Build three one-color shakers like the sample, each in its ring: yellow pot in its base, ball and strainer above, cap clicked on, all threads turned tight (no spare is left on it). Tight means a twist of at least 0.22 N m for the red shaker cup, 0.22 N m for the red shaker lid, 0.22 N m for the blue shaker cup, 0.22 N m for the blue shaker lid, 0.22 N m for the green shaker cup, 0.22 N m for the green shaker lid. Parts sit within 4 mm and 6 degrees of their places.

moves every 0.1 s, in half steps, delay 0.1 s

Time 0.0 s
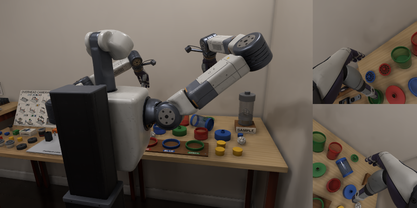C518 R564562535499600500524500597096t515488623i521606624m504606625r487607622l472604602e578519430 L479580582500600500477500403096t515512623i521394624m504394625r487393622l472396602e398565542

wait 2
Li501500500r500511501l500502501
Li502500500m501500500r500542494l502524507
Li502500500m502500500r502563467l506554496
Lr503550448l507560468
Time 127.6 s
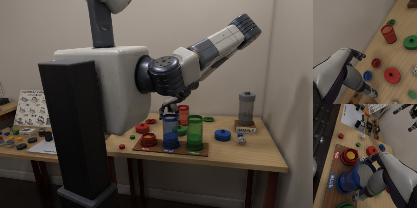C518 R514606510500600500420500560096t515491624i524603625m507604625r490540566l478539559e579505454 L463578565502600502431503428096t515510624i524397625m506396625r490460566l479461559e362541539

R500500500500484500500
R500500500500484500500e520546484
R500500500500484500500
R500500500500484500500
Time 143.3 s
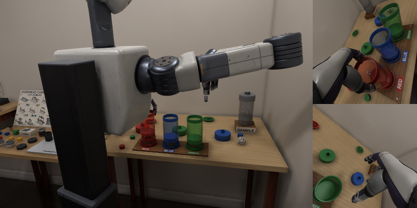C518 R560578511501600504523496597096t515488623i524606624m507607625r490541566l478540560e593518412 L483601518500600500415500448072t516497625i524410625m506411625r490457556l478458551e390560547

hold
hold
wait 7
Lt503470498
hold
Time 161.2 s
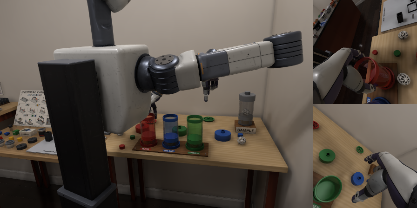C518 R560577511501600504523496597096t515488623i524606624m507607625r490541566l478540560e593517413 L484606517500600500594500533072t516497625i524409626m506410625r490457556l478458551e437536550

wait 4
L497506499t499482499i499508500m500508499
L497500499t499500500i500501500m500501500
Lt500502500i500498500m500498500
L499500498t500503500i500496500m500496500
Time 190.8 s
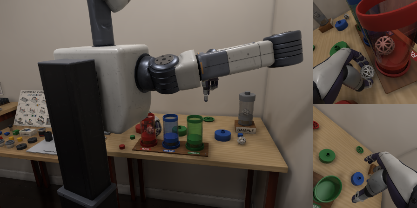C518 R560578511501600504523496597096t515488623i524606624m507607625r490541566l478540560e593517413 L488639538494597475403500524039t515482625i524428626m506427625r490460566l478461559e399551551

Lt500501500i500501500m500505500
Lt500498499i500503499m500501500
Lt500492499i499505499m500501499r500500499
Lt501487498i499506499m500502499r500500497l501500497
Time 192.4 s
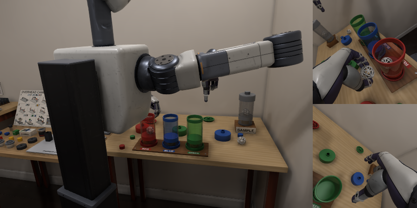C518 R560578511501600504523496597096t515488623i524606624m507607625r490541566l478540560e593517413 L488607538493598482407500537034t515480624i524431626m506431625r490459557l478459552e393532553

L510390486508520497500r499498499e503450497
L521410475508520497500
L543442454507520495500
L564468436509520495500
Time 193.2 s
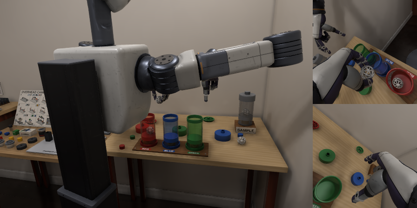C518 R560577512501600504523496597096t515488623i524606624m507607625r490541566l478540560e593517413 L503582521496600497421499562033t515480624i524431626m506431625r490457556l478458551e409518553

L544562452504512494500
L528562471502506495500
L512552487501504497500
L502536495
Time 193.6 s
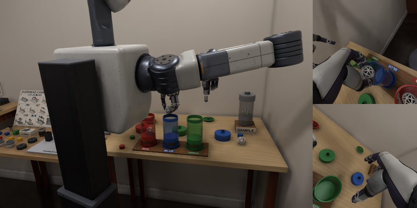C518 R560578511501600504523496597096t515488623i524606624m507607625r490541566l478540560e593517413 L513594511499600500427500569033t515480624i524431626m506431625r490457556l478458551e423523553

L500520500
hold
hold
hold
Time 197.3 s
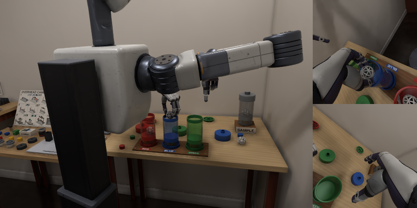C518 R560578511501600504523496597096t515488623i524606624m507607625r490541566l478540560e593517413 L514599510500600500428500570034t515480625i524431626m506431625r490457556l478458551e424526553

Lt500502500i500499500m500499500
L500498500t500504500i500496500m500496500
Lt500506500i500491500m500492500r500501501l500500501
Li500490500m501491500r500502504l500502504
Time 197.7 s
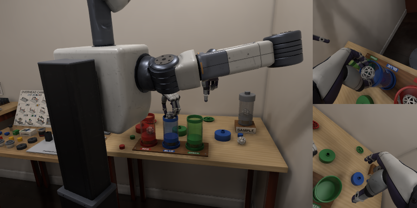C518 R560578511501600504523496597096t515488623i524606624m507607625r490541566l478540560e593517413 L514598510500600500428500570040t515483625i524428626m506428625r490457556l478458551e424526553

L500496500t500502500i500494500r500501503l500501503e502492499
L500488500r500501506l501502505e497484499
L498480505500498500500l501500503
L487474517500494500500r500500504l500500503
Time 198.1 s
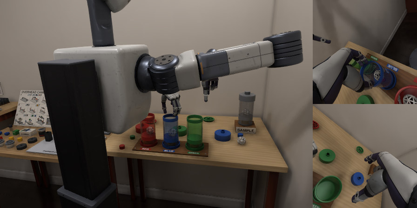C518 R560578511500600504523496597096t515488623i524606624m507607625r490541566l478540560e593517413 L514597510500600500428500569051t515486625i524421626m506421625r490459561l478460556e424525553

L477474541500488500500r500500502l500500502
L458496566500478500500r500500502
L447516588500472500500l501500501e419502506
L440528599500470500500r500500501l501500501e418506503
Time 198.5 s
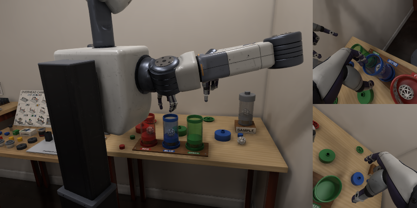C518 R560578511500600504523496597096t515488623i524606624m507607625r490541566l478540560e593518412 L508594520500600500421500561051t515486625i524421626m507421625r490459565l478460558e416523553

L438532604500468500500t500499500r500501501e416512499
L440536603500468500500e421516495
L439534606500466500500l500501501
L438534604500466500500
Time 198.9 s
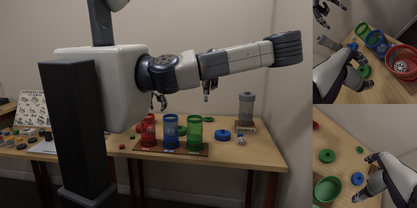C518 R560578511501600504523496597096t515488623i524606624m507607625r490541566l478540560e593517413 L496601541500600500409500542050t515486625i524421626m507421625r490460566l479460559e400525553

L437534606500466500500
L438536604501468502500e453516489
L439534606503468501500e460512489
L438534604503468501500e465514492
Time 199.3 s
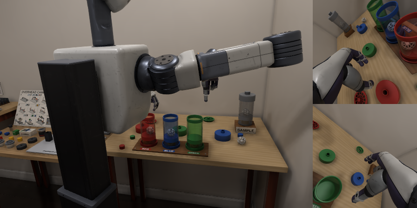C518 R560577512501600504523496597096t515488623i524606624m507607625r490541566l478540560e593517412 L483607562500600500402500520050t515486625i524421626m507421625r490460566l478461560e387530551

L438534604500468500500e469520490
L440532603500468500500e478522491
L440534603500468500500e482522492
L439534606502466499500e492522496
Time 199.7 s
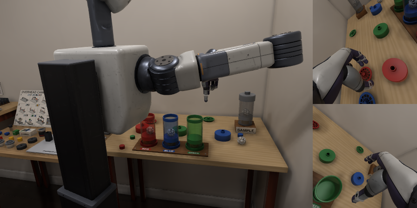C518 R560577511501600504523496597096t515488623i524606624m507607625r490541566l478540560e593517412 L471614583500600500400500497050t515486625i524421626m507421625r490460566l478461560e381534549

L440536599502468499500
L448536585501472502500
L459536568501478502500
L477532541
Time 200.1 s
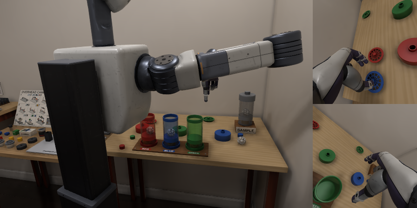C518 R560578511501600504523496597096t515488623i524606624m507607625r490541566l478540560e593517413 L459622602500600499403500476050t515486625i524421626m507421625r490460566l478461560e381539549

L490522519502494499500
L498510505
hold
L500500500
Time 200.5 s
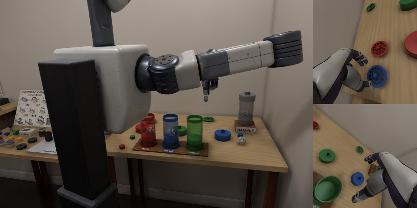C518 R560578512501600504523496597096t515488623i524606624m507607625r490541566l478540560e593517413 L457625606500600500404500472050t515486625i524421626m507421625r490460566l478461560e382543549

hold
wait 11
L500514500t500496500i500504500m500504500
L500530500t500495500i500506500m500505500
L500550500t500495500i500506500m500505500
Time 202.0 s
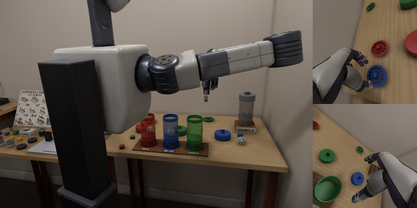C518 R560578511501600504523496597096t515488623i524606624m507607625r490541566l478540560e593517413 L457627606500600500404500472046t515484625i524423626m506423625r490460566l478461560e382543549

L500562500t500495500i500505500m500505500e522534501
L500556500t500496499i499503499m500502499
L500538500t500492498i499505499m500504499r500499498l501499498
L500518500t500499500i499500500m500501500r500500501l501500500
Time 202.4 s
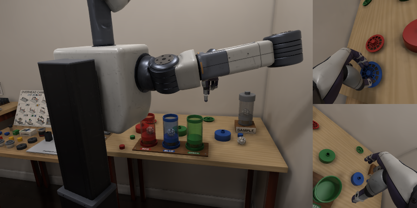C518 R560578512501600504523496597096t515488623i524606624m507607625r490541566l478540560e593517413 L457638606500600500404500472034t515478624i524429625m506428625r490460566l478461560e386549549

Li500499501r500500501
L500500500l500500501
Li501499500
hold
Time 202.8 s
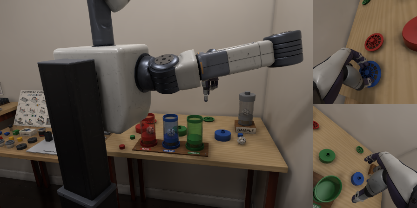C518 R560578511501600504523496597096t515488623i524606624m507607625r490541566l478540560e593517413 L457639606500600500404500472033t515477625i523429626m506429625r490460566l479461560e387551549

hold
Lt500495500i500506500m500504500
Lt500494500i500506500
Li500506500m500505500
Lt500495500i500506500m500505500
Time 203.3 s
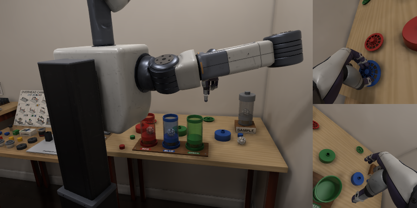C518 R560578511501600504523496597096t515488623i524606624m507607625r490541566l478540560e593517413 L457639606500600500404500472027t515474625i524433626m506432625r490460566l479461560e386551549

Lt500495500i500506500m500505500
Lt500495500i500506500m500505500
Lt500495499i500501499m500505500
Lt500495499m500505500
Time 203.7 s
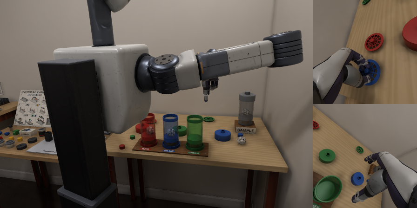C518 R560578511501600504523496597096t515488623i524606624m507607625r490541566l478540560e593517413 L457639606500600500404500472015t515469625i524440626m506438625r490460566l479461560e386551549

Lt500495500m500505500
Lt500501500m500501500
Lt500495498i499503499m500503498r500500499l500500499
Lt501489496i499506499m499505497r500500497l500500497
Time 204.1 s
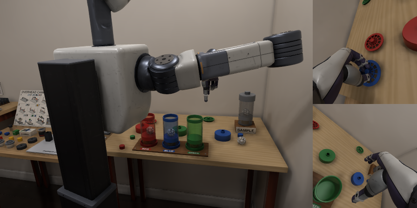C518 R560578511501600504523496597096t515488623i524606624m507607625r490541566l478540560e593517413 L457639606500600500404500472011t515466625i524439625m507441626r490460566l479461560e386551549

L500500500t501484494i498508498m499507496l501500497
L500490500r500500497
L501474497500502500500t500491497i499504499m500505498r500500497l501499497
L508450488500506500500
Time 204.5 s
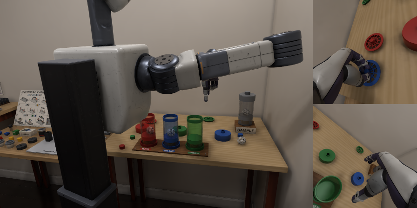C518 R560578512501600504523496597096t515488623i524606624m507607625r490541566l478540560e593517413 L457639606500600500404500472007t516464623i523441625m506442625r490460563l479461557e386551549

L518428474500512500500r500500497l500500498
L528414454500518500500r500499497l500500498e478444504
L537408437498524501500e478436499
L542404429498528501500t500491497i499505498m500506498r500499497l500499498
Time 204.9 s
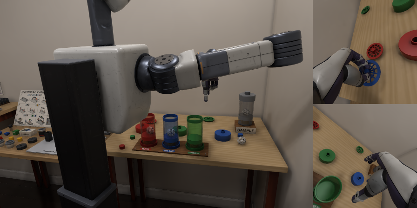C518 R560578512501600504523496597096t515488623i524606624m507607625r490541566l478540560e593517413 L460626601500600500402500479007t516464623i523441625m506442625r490460560l479460554e382542549

L543402427500530500500t500489497i499506498l500499498
L543404427500530500500t500487496i499507498m500507497r500499498
Re500502500 L544406428498530501500t500486495m500508496l500499499e500456500
L545412426498530501500r500499499e507460502
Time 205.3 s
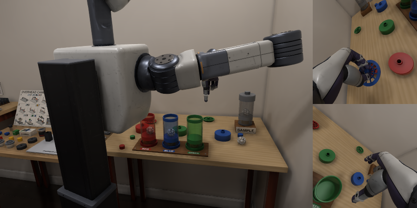C518 R560578511501600504523496597096t515488623i524606624m507607625r490541566l478540560e593517413 L469606586500600501400500499007t515464624i523442625m506442625r490459557l478459551e379532548

L548418421498530501500r499498499e511462502
L553440412498528501500e524472506
L558464404500528500500t500489496i499505498m499507497e529480509
L564484396499530498500t500491497i499504498m499506497e538486511
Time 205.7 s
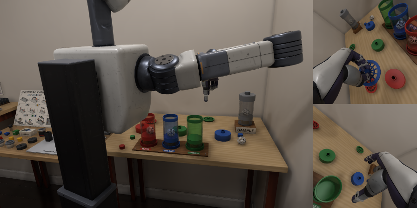C518 R560578511501600504523496597096t515488623i524606624m507607625r490541566l478540560e593517413 L478590571500600500402499520007t515464624i524442625m507442625r490457556l478458551e381524549

L564494391499530498500e550490514
L566500390498530501500m500505498e559494515
L566500390498530501500t500491497e571494514
L566500390498530501500e577492512
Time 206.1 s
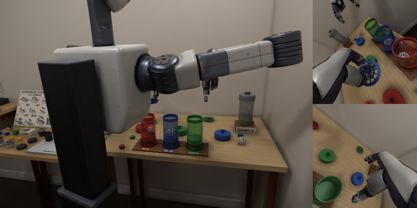C518 R560578511501600504523496597096t515488623i524606624m507607625r490541566l478540560e593517413 L491588549500600500408500540007t515464624i524442625m506442625r489457556l478458551e391522552

L566502389500530500500e586492509
L566500389499530498500e591496505
L564502391499528498500e592498500
L555510407499524498500e584504497
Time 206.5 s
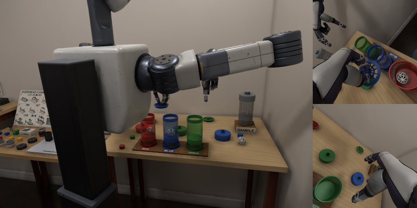C518 R560578512501600504523496597096t515488623i524606624m507607625r490541566l478540560e593517413 L504588527500600500419499558007t515464624i524442625m506442625r489457556l478458551e408520553

L543520427500518500500
L525524457500512500500
L512522481
L503514497
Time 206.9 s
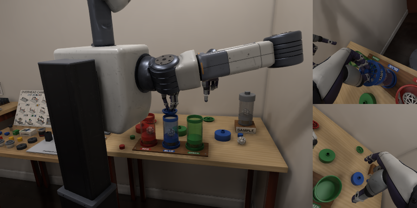C518 R560578511501600504523496597096t515488623i524606624m507607625r490541566l478540560e593517413 L514592511499600500427499569007t515464624i524442625m506442625r489457556l478458551e423522553

hold
hold
hold
hold
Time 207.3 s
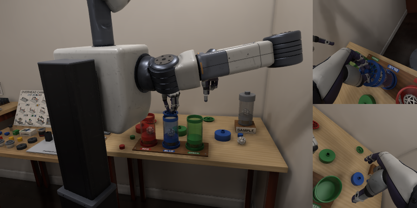C518 R560578512501600504523496597096t515488623i524606624m507607625r490541566l478540560e593517413 L514593510500600500428500569007t515464624i524442625m506442625r489457556l478458551e424523553

hold
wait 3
L498504501
L498510501
L498518501
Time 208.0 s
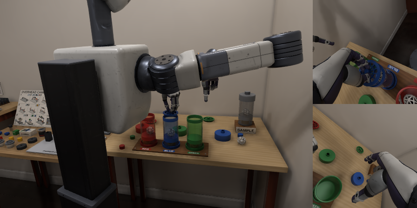C518 R560578511501600504523496597096t515488623i524606624m507607625r490541566l478540560e593517413 L514594510500600500428500569007t515464624i524442625m506442625r489457556l478458551e424523553

L498524501
L498522501
L500514500
hold
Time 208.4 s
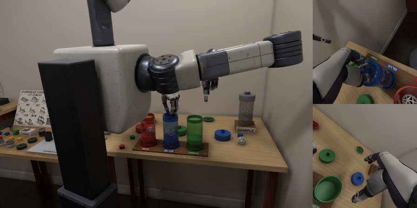C518 R560578512501600504523496597096t515488623i524606624m507607625r490541566l478540560e593517413 L514598511500600500428500569007t515464624i524442625m506442625r489457556l478458551e424525553

hold
L500500500
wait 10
R502502499t500502501i500499501m500498500 Lt500492498
R513512500500496500500t500517501i500483501m500487500 Lt500496499i500502499m500502499
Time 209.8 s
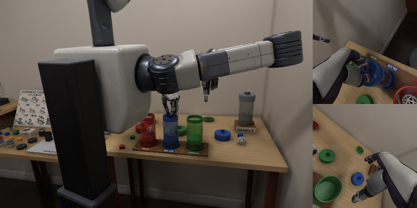C518 R560578511501600504523496597096t515488623i524606624m507607625r490541566l478540560e593517413 L514598511500600500428500569007t515464624i524442624m506442625r489457556l478458551e424526553

R527526499498492501500i500484501 L500498500t500501500i500499500m500499500
R550548497498484501500t500513500i500488500m500488500 Lt500502500i500497500m500497500
R573568496498478501500i500496500m500488500 Lt500504500i500496500m500496500
R588582495497474499500t500506500i500495500m500490500 Lt500510500i500489500m500489500r500502502l500501502
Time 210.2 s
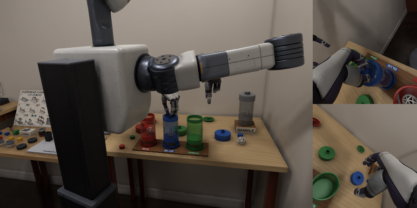C518 R565583511500600503518497598072t515504624i524590625m506594625r490541566l478540560e593520410 L513598511500600500428500569011t515466624i524440625m506440625r489457556l478458551e424526553

R594586495497472499500i500495500m500495500 Li500491501r500501504l500501503
R597588496500470500500t500503500i499500500m499500500 L500490500m500494500r500502507l501502506
R597588496500470500500t500507500i500498500m500497500r500500499l501500499 L495478504500498500500t500503500l501501504e496484500
R595586497499470498500t499500500i500499500m500499500r500499500l501499500 L481464513500490500500r500500504l500499503e473470501
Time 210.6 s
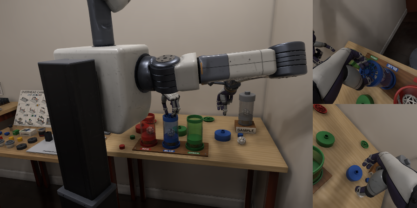C518 R583600510499600501498499600060t515509624i524585625m506585625r490541566l478540560e593526408 L514597511500600500428500569030t515475624i524430625m506430625r490458560l478460554e424525553

R592586496499470498500t500505500i500496500m500497500 L461458527500480500500r500500502l500500502e443458502
R581584496499472498500t500498500i500499500m500500501r500500501 L434464548500464500500r500500502e410454499
R565574497499478498500m500501500 L412474562499450498500e382454492
R540554500499486498500m500501500 L398480571497442499500r500500501l501500501e368456483
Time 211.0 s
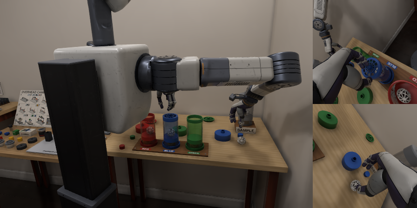C518 R602617509499600500479500598055t515513624i523583625m506583625r490540566l479539560e594534414 L507590516500600501419500559031t515476624i524430625m506430625r490459564l478460558e413518553

R519536499499492498500 L393484574498440501500r500501501l501500501e366462472
R506516500 L393484574500440500500e367476462
R502506499 L395484573500440500500l500501501e368496455
L397486572500440500500e366526449
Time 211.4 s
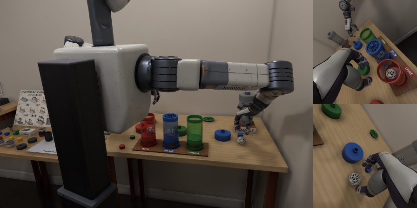C518 R608626509500600500472500596058t515511624i524583625m506584625r490540566l479539560e593540419 L485586531501600500402501521031t515476624i524430625m506430625r490460566l479460559e386510548

L395486575501440502500
R500500500 L392486576501438502500
L393486575501440502500e393552431
L393486575501438502500
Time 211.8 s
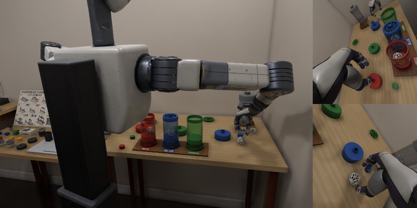C518 R608626509500600500472500596058t515511624i524583625m506584625r490540566l479539560e593540419 L464583545501600500402501479031t515476624i524430625m506430625r490460566l478461560e360517536

L393486575501440502500
L394484577501440502500
L394486577501440502500
L399486573501442502500
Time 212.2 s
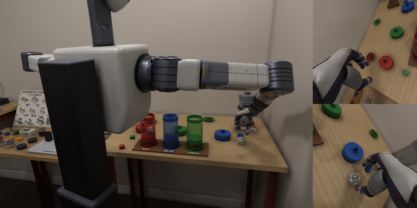C518 R608626509500600500472500596058t515511624i524583625m506584625r490540566l479539560e593540419 L443580561501600500420501440031t515476624i524430625m506430625r490460566l478461560e343527522

L405488567500446500500
L428490552500458500500
L453494534501472502500
L479496518
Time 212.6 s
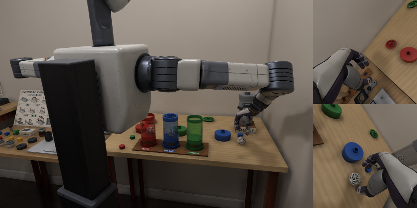C518 R608626509500600500472500596058t515511624i524583625m506584625r490540566l479539560e593540419 L424578574502600501447501415031t515476624i524430625m506430625r490460566l478461560e337532513

L494498507501496502500
hold
hold
hold
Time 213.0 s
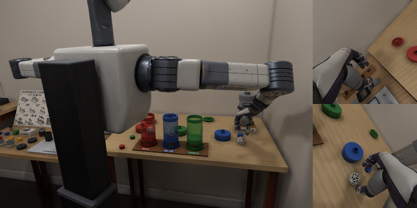C518 R608626509500600500472500596058t515511624i524583625m506584625r490540566l479539560e593540419 L421578576501600501452501412031t515476624i524430625m506430625r490460566l478461560e337532513

R500514500
R500530500
R499550503
R501560502 L500500500
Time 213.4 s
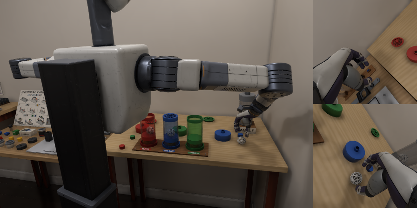C518 R608630509500600500472500596058t515511624i524583625m506584625r490540566l479539560e593542419 L421578576500600501452501412031t515476624i524430625m506430625r490460566l478461560e337532513

R500556500
R500538500
R500518500
hold
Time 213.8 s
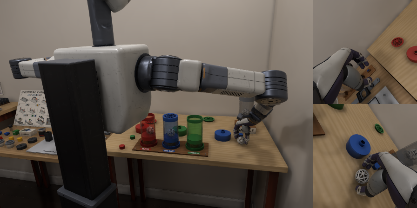C518 R608639509500600500472500596058t515511624i524583625m506584625r490540566l479539560e592548423 L421578576500600501452501412031t515476624i524430625m506430625r490460566l478461560e337532513

hold
hold
Rt500505500i500495500m500495500
hold
Rt500505500i500495500m500495500
